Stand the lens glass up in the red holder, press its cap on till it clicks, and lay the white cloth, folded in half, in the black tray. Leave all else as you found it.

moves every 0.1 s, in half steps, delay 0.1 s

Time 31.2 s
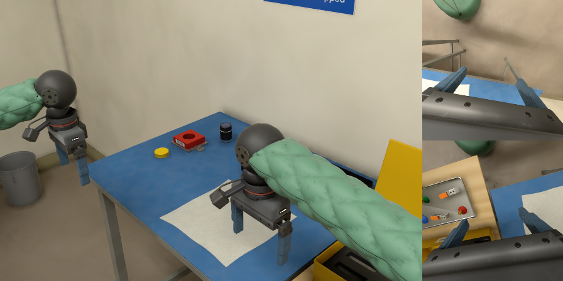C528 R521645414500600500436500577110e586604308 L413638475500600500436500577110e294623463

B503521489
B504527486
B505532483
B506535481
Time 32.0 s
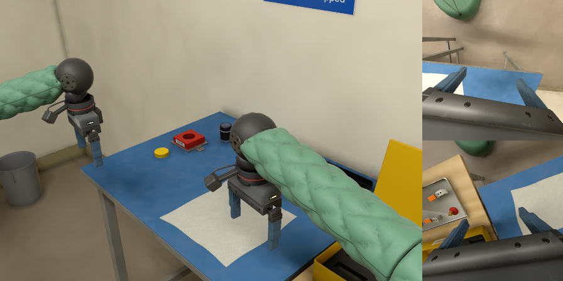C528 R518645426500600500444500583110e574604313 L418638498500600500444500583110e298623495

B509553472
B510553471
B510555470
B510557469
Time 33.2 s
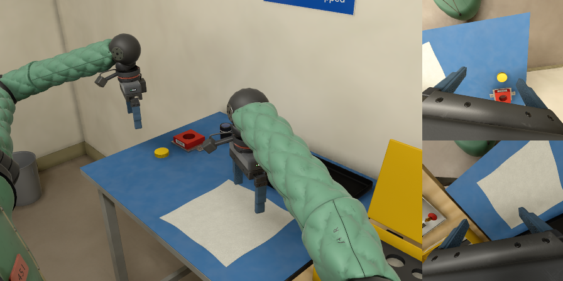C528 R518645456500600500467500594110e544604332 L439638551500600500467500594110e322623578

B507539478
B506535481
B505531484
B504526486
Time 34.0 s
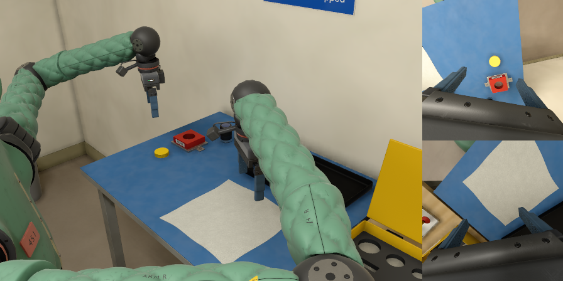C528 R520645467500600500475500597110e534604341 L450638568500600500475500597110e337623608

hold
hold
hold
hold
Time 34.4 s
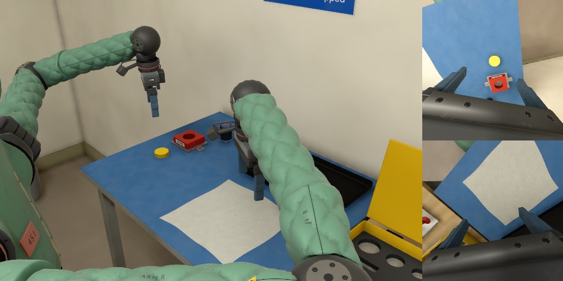C528 R520645467500600500476500597110e533604342 L450638568500600500476500597110e338623609

L516502506500500500462
L538506514
L565512522
L585518531
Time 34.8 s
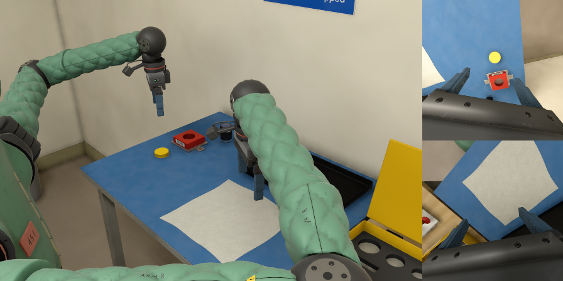C528 R520645467500600500476500597110e533604342 L455639570500600500476500597085e341621610

Re499504510 L595520537e570448510
L598520539
L611520546
L617524548e595412500
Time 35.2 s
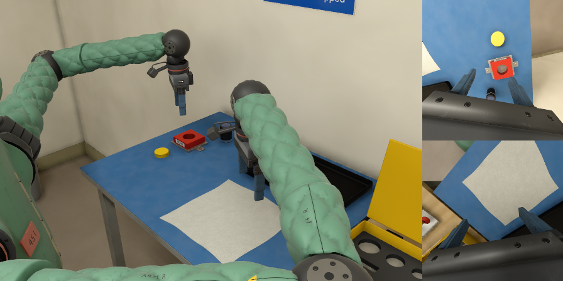C528 R520645467500600500476500597110e533604342 L474644578499600499476500597072e352614612

L608524543e590426496
L598522540
L593530536e591438489
L583536532e586446487
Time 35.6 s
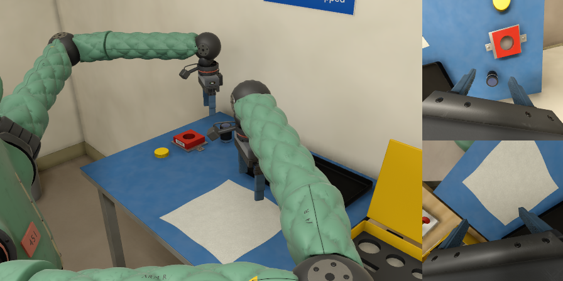C528 R520645467500600500476500597110e533604342 L496650587499600500476500597072e370599611

L558538521
L533538510
L513526503
L501514498e518492497
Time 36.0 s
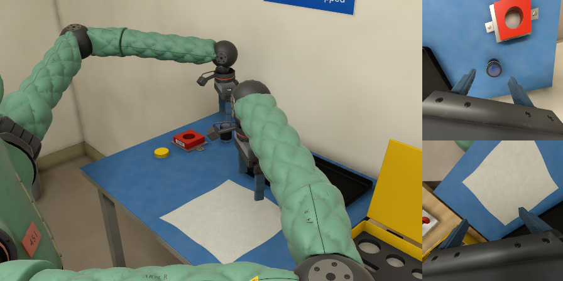C528 R520645467500600500476500597110e533604342 L508658592499600500476500597072e382592610

Le513492498
hold
hold
hold
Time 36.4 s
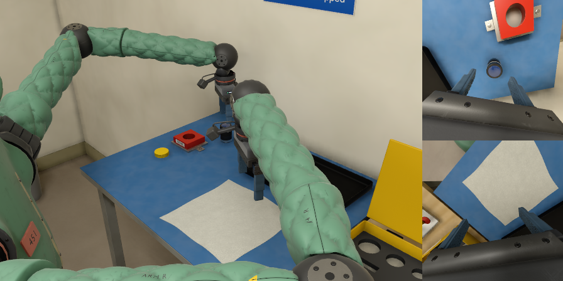C528 R520645467500600500476500597110e533603342 L508660592500600500476500597072e382591609

hold
hold
L497494497
L495492496
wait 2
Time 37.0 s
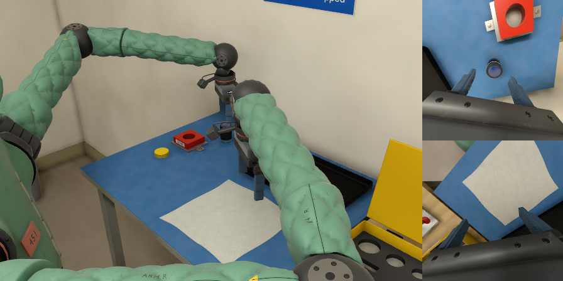C528 R520645467500600500476500597110e533603342 L508659592500600500476500597072e382591609

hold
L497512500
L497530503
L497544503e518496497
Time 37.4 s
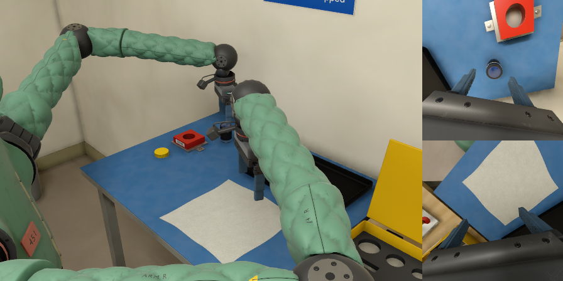C528 R520645467500600500476500597110e533603342 L507661592500600500476500597072e382591609

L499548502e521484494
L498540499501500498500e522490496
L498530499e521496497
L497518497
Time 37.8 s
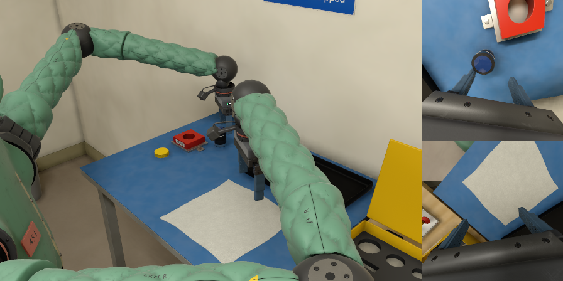C528 R520645467500600500476500597110e533603342 L507671592500600500476500597072e383590609

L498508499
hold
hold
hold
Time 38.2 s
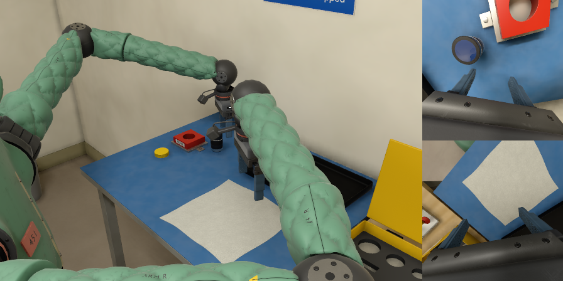C528 R520645467500600500476500597110e533603342 L507674593500600500476500597072e384591609

L497480497
L497462497
L497442495
L493432486
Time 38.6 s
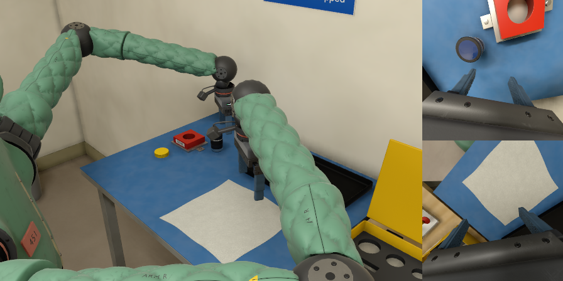C528 R520645467500600500476500597110e533603342 L507669593500600500476500597072e383590609

L482448466
L473474448e496504502
L474492451e497510503
L480498465e506500500
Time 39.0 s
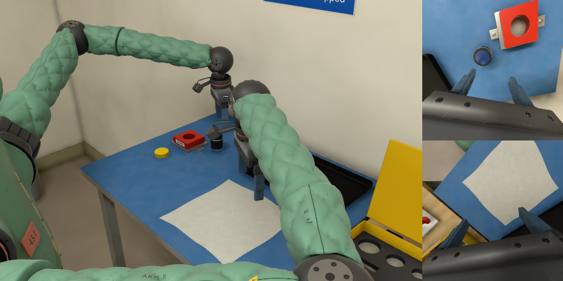C528 R520645467500600500476500597110e533603342 L504661585500600501476500597072e380588609

L490496478497500500500
L493494486
hold
hold
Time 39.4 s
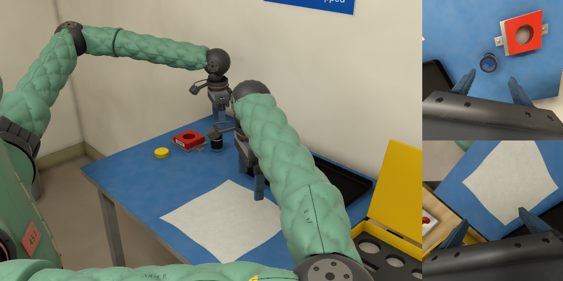C528 R520645467500600500476500597110e533603342 L502661581500600499476501597072e378589609

hold
L490506484500504500500
L484516470502508501500
L484530473503510500500
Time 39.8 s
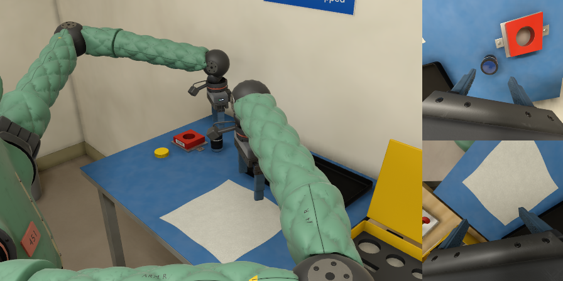C528 R520645467500600500476500597110e533603342 L500662580500600499477501597072e378589609

L490542481501512498500
L494544489500510500500
L497538495500506500500
L498524499
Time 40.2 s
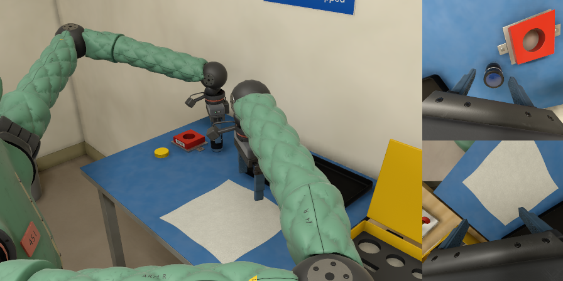C528 R520645467500600500476500597110e533603342 L499671577500600500485500599072e378591610

L498510499500502500500
hold
hold
hold
L498496499500500500460
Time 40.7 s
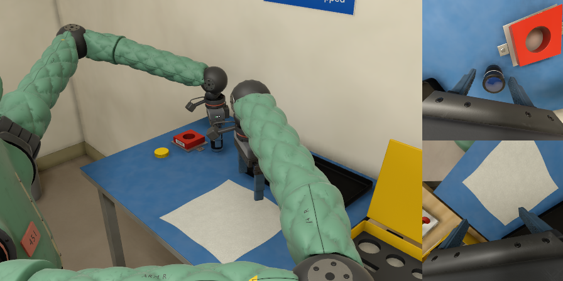C528 R520645467500600500476500597110e533603342 L499674577500600500486500599072e379592610

L497496497500500500460
L497496497500500500460
L498496499500500500465
hold
hold
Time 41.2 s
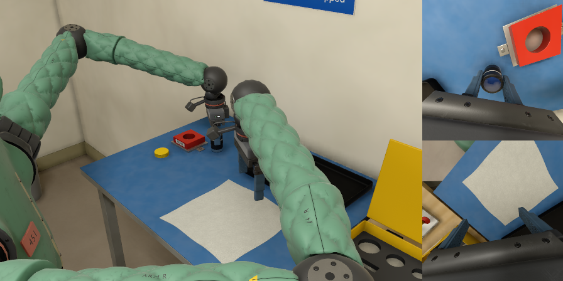C528 R520645467500600500476500597110e533603342 L499674577500600500486500599042e379592610

L497488497
L497472497e508498499
L490452502e494498500
L477434509e482498500
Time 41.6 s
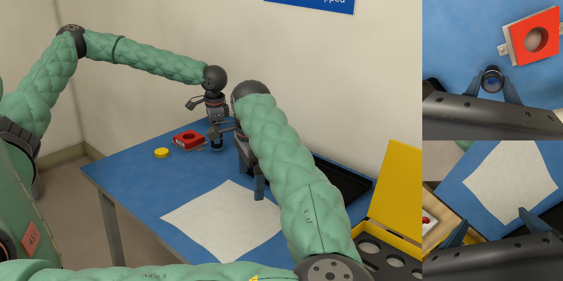C528 R520645467500600500476500597110e533603342 L499672577500600500486500599042e378592610

L456436517e459516504
L434454528e441538507
L423476534e428562510
L423492534e431570507
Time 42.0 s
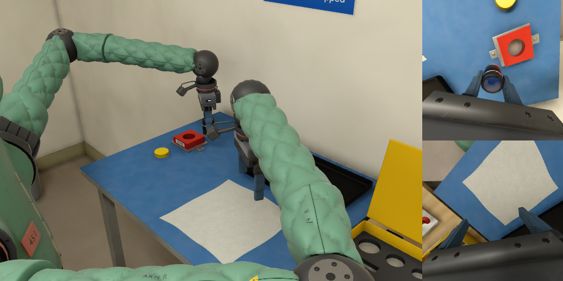C528 R520645467500600500476500597110e533603342 L490661581500600500486500599042e367597611

L435504529
L455510519
L474508509
L487506502
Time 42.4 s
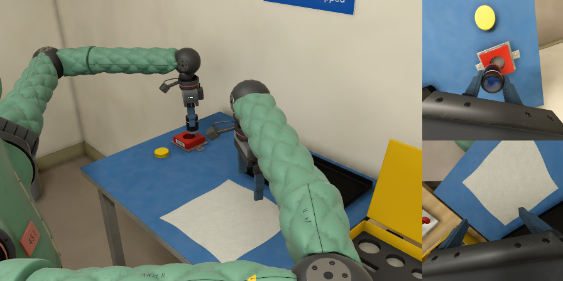C528 R520645467500600500476500597110e533603342 L477661587500600500486500599042e353612612

hold
hold
hold
hold
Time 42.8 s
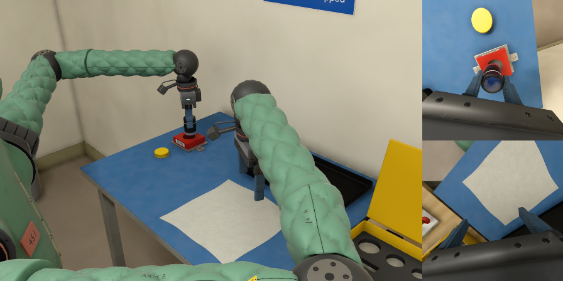C528 R520645467500600500476500597110e533604342 L476663588500600500486500599042e352613612

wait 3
L497496497
L496500499
L493504502
L493504502
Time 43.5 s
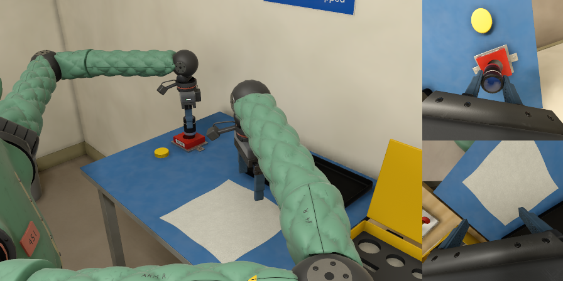C528 R520645467500600500476500597110e533603342 L476663588500600500486500599042e351614612

L492504501
L492504501
L494506500
L496506499
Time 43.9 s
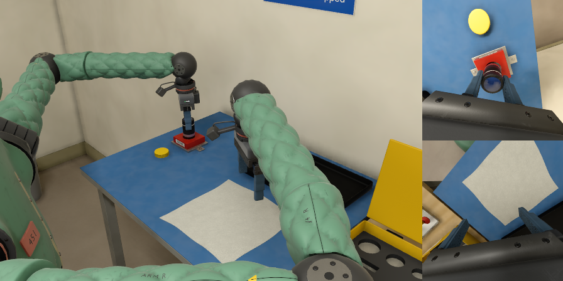C528 R520645467500600500476500597110e533603342 L474665589500600500486500599042e350616612

L497508497
L498508499
L498506499
L498506499
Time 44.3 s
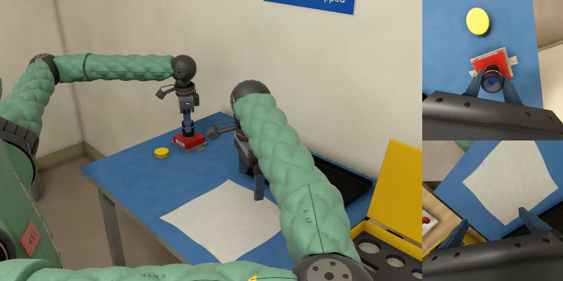C528 R520645467500600500476500597110e533603342 L474668589500600500486500599042e350616612

L497506497
L497508497
L500508497
L500508497
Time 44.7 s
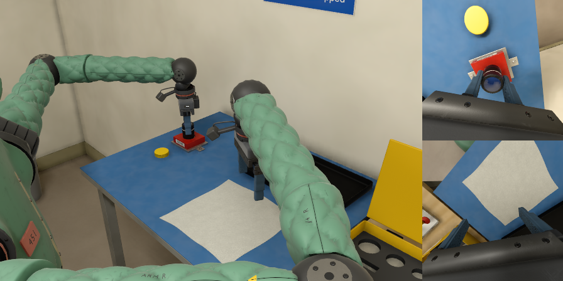C528 R520645467500600500476500597110e533603342 L474670589500600500486500599042e349617612

L497506497
L497504497
hold
hold
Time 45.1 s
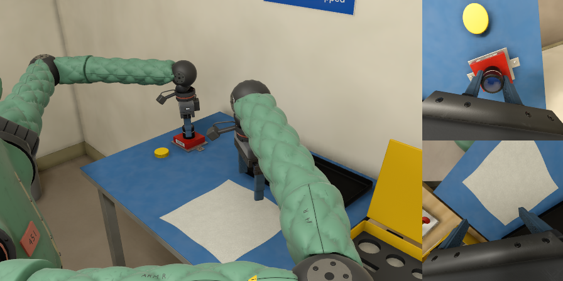C528 R520645467500600500476500597110e533603342 L474672589500600500486500599042e349617612

hold
L498496499
hold
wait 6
L497496497500500500531
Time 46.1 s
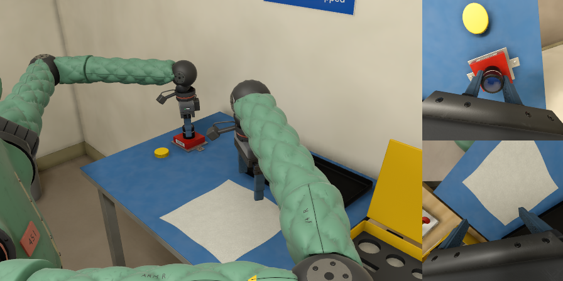C528 R520645467500600500476500597110e533603342 L474672589500600500486500599042e349617612

hold
hold
hold
L498494499
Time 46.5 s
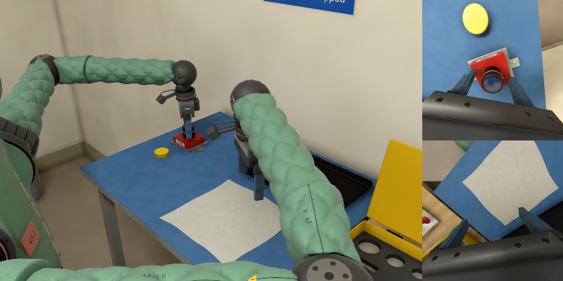C528 R520645467500600500476500597110e533603342 L474672589500600500486500599073e349617612

L498478499
L497460495
L483446483
L466444468
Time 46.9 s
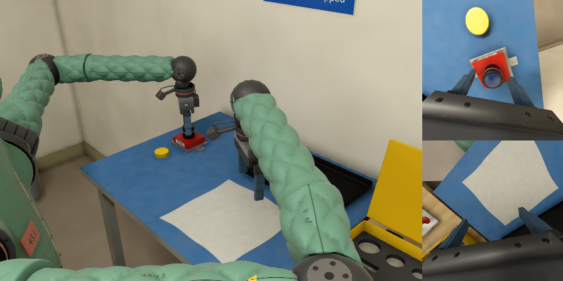C528 R520645467500600500476500597110e533603342 L474667589500600500486500599073e349617612

L442468450
L424496435
L420520431
L427532437
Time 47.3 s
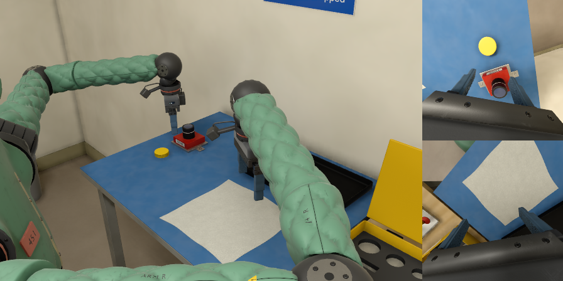C528 R520645467500600500476500597110e533603342 L461662578500600500486500599073e342627610

R500498497 L448540453e471540488
L471540472
L488528487
L494514495
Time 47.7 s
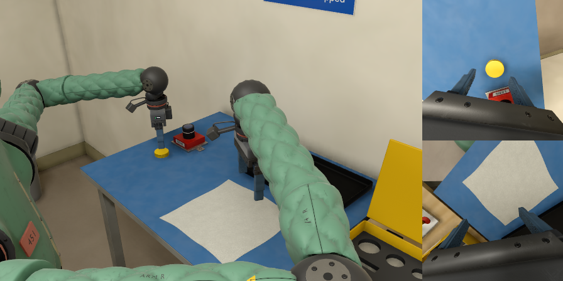C528 R520645467500600500476500597110e533604342 L452671570500600500486500599073e334638607

hold
hold
hold
L499514502
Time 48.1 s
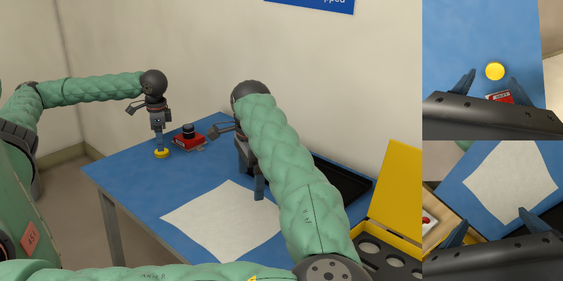C528 R520645467500600500476500597110e533604342 L452672570500600500486500599073e333640607

L498532506
L496540507
L496534505502500501500
L497524500
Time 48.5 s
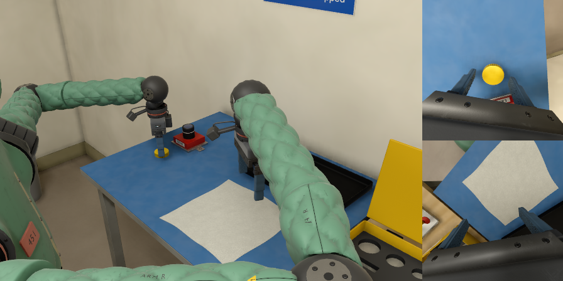C528 R520645467500600500476500597110e533604342 L452679571500600500486500599073e332641606

L498510499
hold
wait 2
L498498499500500500464
hold
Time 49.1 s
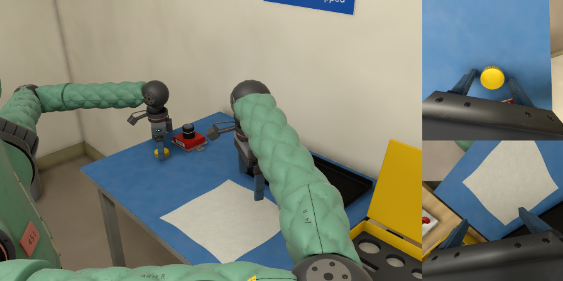C528 R520645467500600500476500597110e533604342 L452682572499600500486500599073e332642606

hold
hold
hold
hold
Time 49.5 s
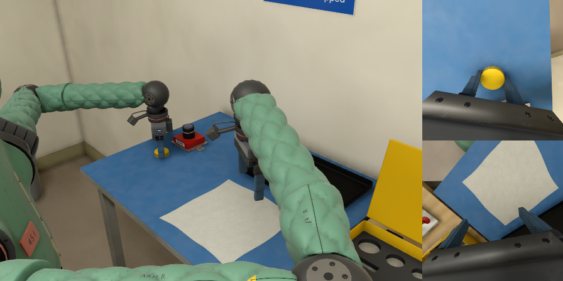C528 R520645467500600500476500597110e533604342 L452682572499600500486500599048e332642606

L498484496
L500464497
L504438501
L512418508
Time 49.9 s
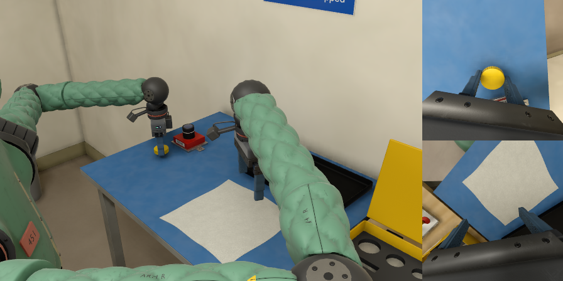C528 R520645467500600500476500597110e533604342 L452677572499600500486500599048e332642606

L529412522
L551418539
L569440552500500497500
L581464559
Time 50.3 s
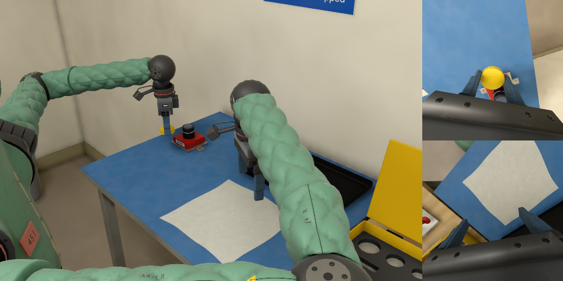C528 R520645467500600500476500597110e533604342 L460661578499600500486500599048e339632609

L574488555
L554506541
L530514523
L512512508
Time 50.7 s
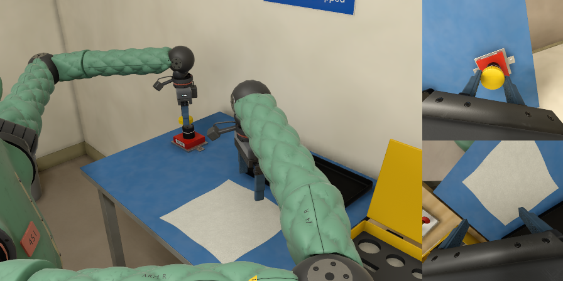C528 R520645467500600500476500597110e533604342 L474660588500600500486500599048e349616611

L502506501
hold
hold
L498498496
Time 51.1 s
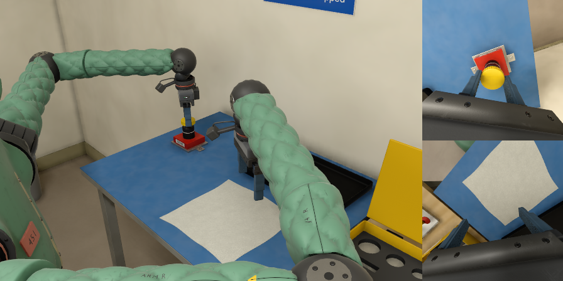C528 R520645467500600500476500597110e533603342 L475662589501600500486500599048e350615612

hold
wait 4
L497498497
L497504497
L497508497
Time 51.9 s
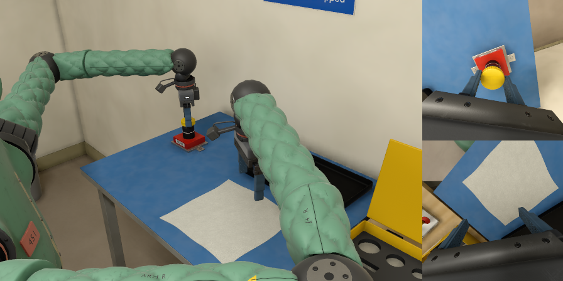C528 R520645467500600500476500597110e533604342 L475662589501600500486500599048e350615612

L497508497
L496508499
L496508499
L497508497
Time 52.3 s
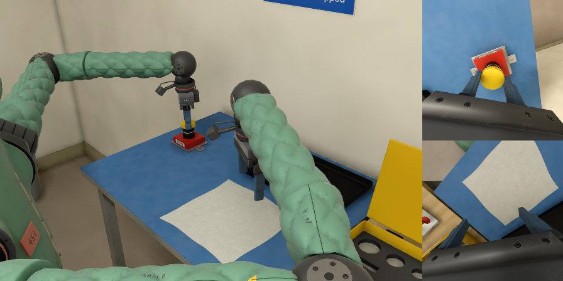C528 R520645467500600500476500597110e533604342 L474664589501600500486500599048e350616612

L498506496
L498506499
L498508499
L498508499
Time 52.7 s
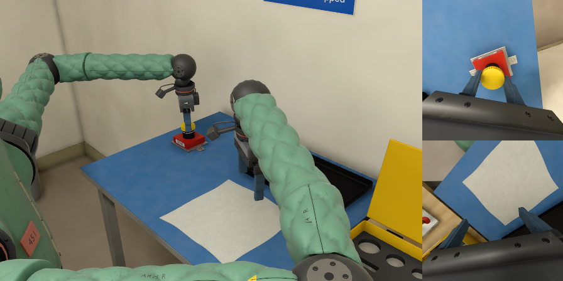C528 R520645467500600500476500597110e533604342 L474667589500600500486500599048e349616612

L497512497
L497516497
L497520497
hold
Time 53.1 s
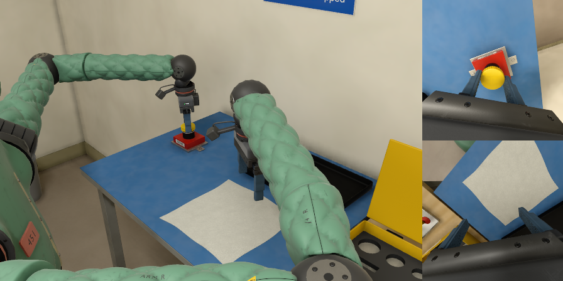C528 R520645467500600500476500597110e533604342 L474667589501600500486500599048e349616612

hold
L498498499
hold
hold
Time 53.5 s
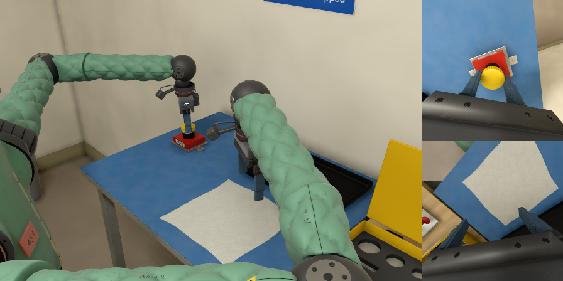C528 R520645467500600500476500597110e533604342 L474667589501600500486500599048e350616612

hold
hold
hold
R500498497500500500460 L497498497500500500514
